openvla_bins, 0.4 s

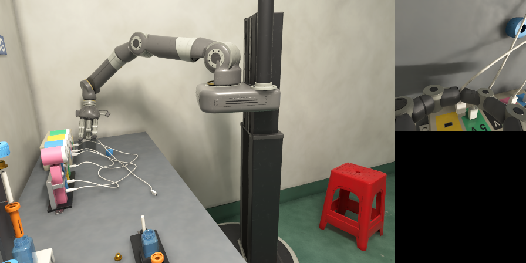R -551 46 1388, 2 100 -9, 32 -9 -94, 0, tips 0 -12 158, 30 127 155, 0 8 161, -30 113 167. Base. Camera 462, -4 -96 -28

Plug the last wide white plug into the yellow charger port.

119 132 140 129 128 126 0 128 128 128 128 128 128 128 128 128 128 128 128 128 128 128
